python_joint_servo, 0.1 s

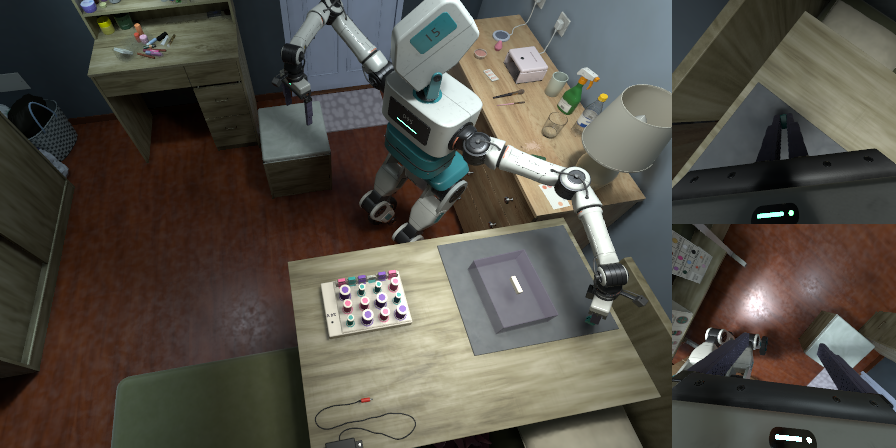R joints -15 124 29 107 -56 90 -150, 381 -355 252, 0 0 -100, 0 -100 0, 128. L joints 71 113 -85 58 -94 72 56, 81 875 88, -11 32 -94, 95 30 0, 11. Torso joints 303. Base. Camera 985 658 1375, -31 -40 -86, -78 62 -1
right.servo_j([-0.261, 2.167, 0.511, 1.868, -0.969, 1.570, -2.611])
right.gripper.move(0.128)
left.servo_j([1.244, 1.965, -1.486, 1.006, -1.640, 1.253, 0.976])
left.gripper.move(0.011)
torso.move(0.303)
base.move(0.000, 0.000, 0.000)

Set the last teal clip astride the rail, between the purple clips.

right.servo_j([-0.262, 2.166, 0.511, 1.868, -0.969, 1.570, -2.611])
left.servo_j([1.217, 2.034, -1.345, 1.148, -1.670, 1.337, 0.922])
left.gripper.move(0.000)
